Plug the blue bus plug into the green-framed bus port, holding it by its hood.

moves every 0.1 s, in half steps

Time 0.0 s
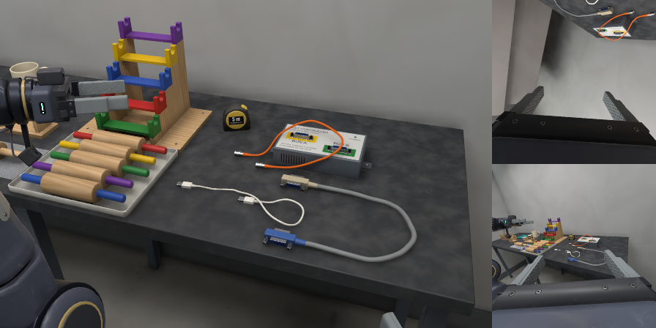C535 R542592317481507598598505519110e502541223 L449583417596507526473522594110e413538339

R498500499500500500494 L500500500500500500492
R497504512499498498500 L513504506505502504500
R494512529496492493488 L531510517512508509485
R494520546491488489500 L551518526519512515500
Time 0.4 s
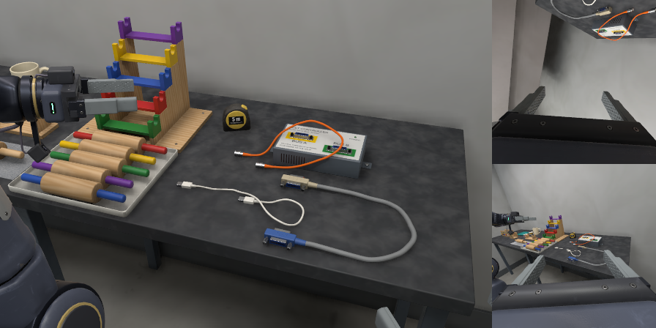C535 R541593320479509597598503521108e504542224 L452584419597509524475517595105e414538341

R491524558489486487484 L563524534521514520482
R489526563487484486500 L567524537525516521500
R489528563487484486494 L564524538525516521493
R488528567488482484500 L567526537525516521500
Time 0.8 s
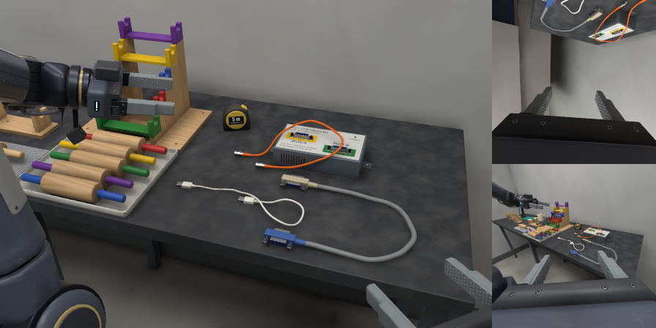C535 R539599333469520593595496532086e513544231 L466590427597520516485497599080e416538351

R488530567488482484494 L569528537525516521492
R489530565488484484500 L567526537525516521500
R487530563488484484494 L565526536525516521493
R487530563488482484500 L562526538525516521500
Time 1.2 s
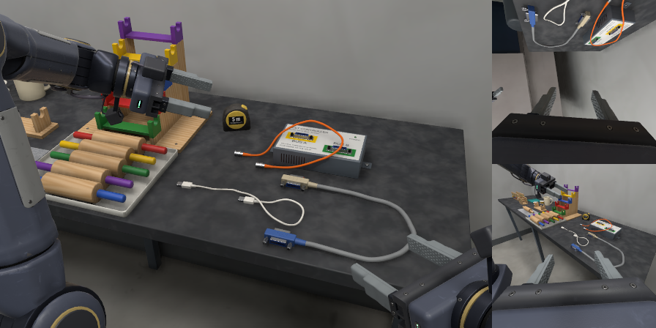C535 R536606350459534585588488547074e521547242 L482597436593535508501475597065e422540361

R489530563488482484493 L564526538525516521492
R489530563488484484500 L564526538526516519500
R488532561488484484494 L565528536526516519492
R485532562488484484500 L565528536525516521500
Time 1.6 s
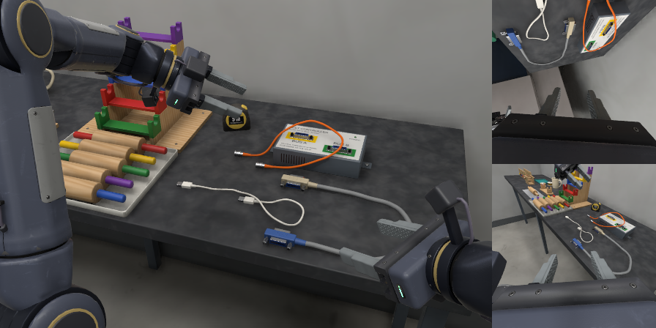C535 R534614364453546575579483559061e526551257 L496603445588548504518459590049e430543371

R488534561488484484494 L564528538525516521493
R488534561488484484500 L562528538525514521500
R488534559488482484494 L563528536525514521492
R486534558488482484500 L563528536527516522500
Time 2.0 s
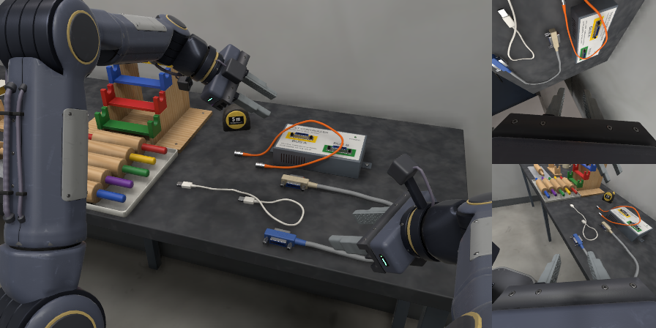C535 R532620376451557566570481569049e527556273 L508609453580560504533450580034e440547379

R486536558488484484497 L562530538527516522496
R484538558488484484500 L562532540526516519500
R484540558488482484500 L564534538526516519500
R485540554488482484500 L560534537525516521500
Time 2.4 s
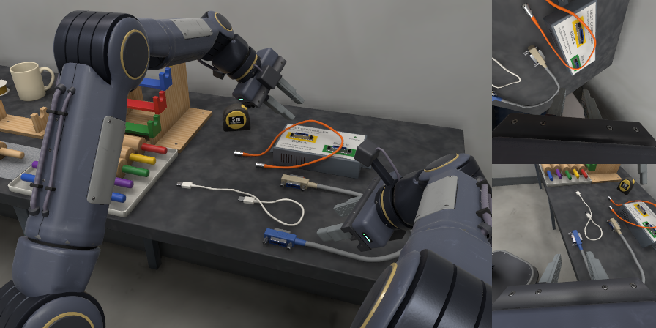C535 R529630390450570551556481581046e525565290 L524617462569572508553442562030e452554387

R483542554488484484500 L561534535527516522500
R483544549490484485500 L558536537525516521500
R481546547490484485500 L561540535525516521500
R481544538489486487500 L555540534526514519500
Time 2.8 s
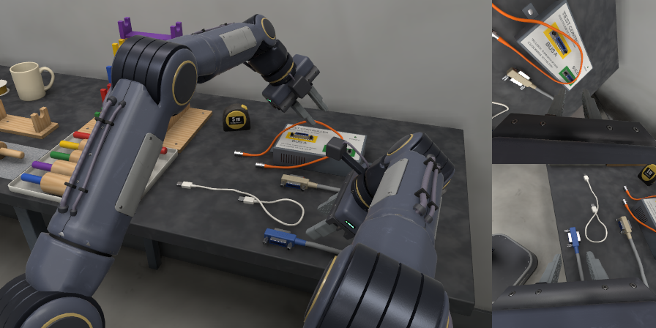C535 R525638400452578540545483587046e520579306 L535625470560579512567442546030e466565392

R481542532491486487500 L550540528524514517500
R482536522492488490500 L539538523521512516500
R484532514494490490500 L531534517517510513500
R488522507 L518522509512506508500
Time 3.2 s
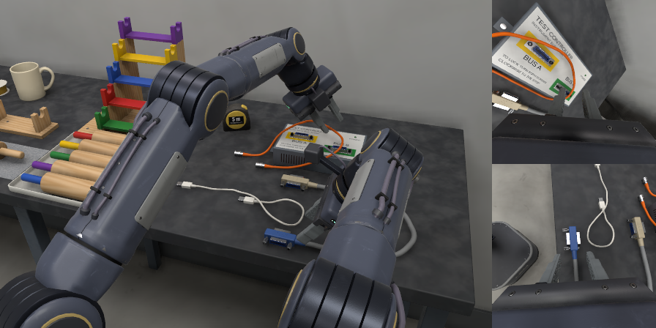C535 R521647406456584530535485592046e516593316 L545634476551584520578445529030e476576395

R494508500499498498500 L506508502505502504500
hold
hold
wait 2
R499498496 L499496496
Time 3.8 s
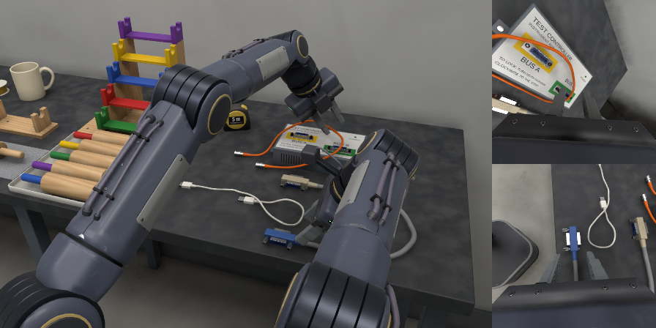C535 R521648406456585530535485593046e515595317 L545635476550584521579446529030e477577395

R498496493 L497494495
L497494495
hold
hold
